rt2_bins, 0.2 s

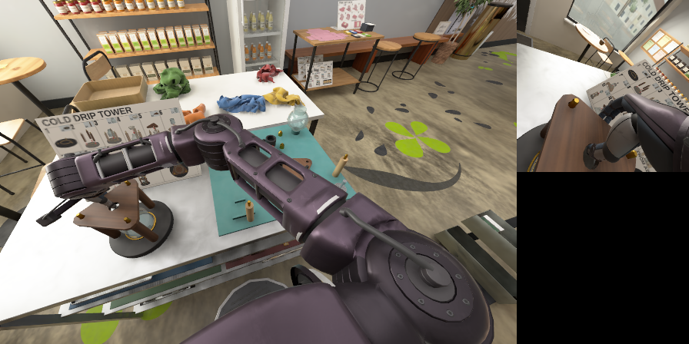R 516 226 979, 4 2 -100, 88 47 5, 40, tips 12 14 104, 20 66 105, 5 66 105, -9 35 47, -18 35 43. Base. Head -28 52. Camera 119 -35 1396, 55 -29 -78, -46 -89 0

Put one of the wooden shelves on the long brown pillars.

0 128 128 128 128 128 128 175 128 125 130 128 130 129 128 128 128 128 128 128 128 128 128 128 128 128 128 128
